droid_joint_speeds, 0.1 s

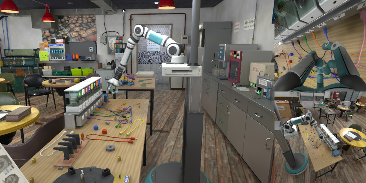R joints 24 56 97 75 30 73, 658 -135 994, 44 33 -84, -84 -17 -51, 39, tips 0 28 100, 19 -6 146, 16 22 108, -16 22 109, -20 -6 146. Torso joints 919. Base. Camera 183 1751 1418, 10 -97 -21, -99 -11 -1

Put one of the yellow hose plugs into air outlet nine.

[-0.32, -0.23, 0.49, 0.44, -0.09, -0.68, 0.76, 0.000, 0.000, 0.000, 0.000, 0.000, 0.000, 0.000, 0.000, 0.000, 0.000, 0.000, 0.000, 0.000, 0.000, 0.000, 0.000, 0.000, 0.000, 0.00]
